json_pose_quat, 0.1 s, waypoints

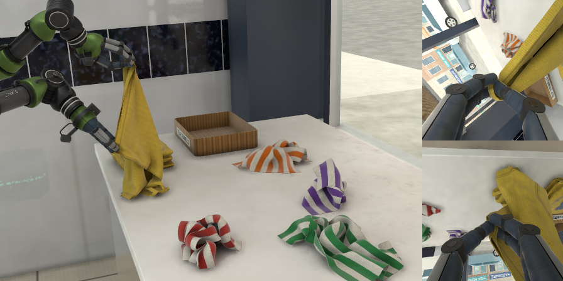R 488 -37 187, 60 14 -78, -15 99 6, 0, tips 0 -5 146, 12 3 147, -12 6 147. L 567 71 401, 89 -2 -45, -36 55 -75, 0, tips 0 6 146, 12 -2 147, -12 -6 147. Base. Camera 346 -1485 644, 27 91 -30, 95 -30 -5
{"right": {"position": [0.488, -0.037, 0.187], "rotation": [0.324, -0.063, 0.943, 0.052], "gripper": 0.000, "thumb": [0.000, -0.005, 0.146], "index": [0.012, 0.003, 0.147], "middle": [-0.012, 0.006, 0.147]}, "left": {"position": [0.567, 0.071, 0.401], "rotation": [0.458, -0.399, 0.752, -0.257], "gripper": 0.000, "thumb": [0.000, 0.006, 0.146], "index": [0.012, -0.002, 0.147], "middle": [-0.012, -0.006, 0.147]}, "base": [0.000, 0.000, 0.000]}

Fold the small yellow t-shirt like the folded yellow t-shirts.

{"right": {"position": [0.487, -0.053, 0.194], "rotation": [0.325, -0.066, 0.942, 0.050], "thumb": [0.000, 0.022, 0.130], "index": [0.012, -0.018, 0.135], "middle": [-0.012, -0.014, 0.136]}, "left": {"position": [0.565, 0.073, 0.401], "rotation": [0.464, -0.343, 0.788, -0.215], "thumb": [0.000, -0.020, 0.130], "index": [0.012, 0.017, 0.136], "middle": [-0.012, 0.015, 0.136]}}
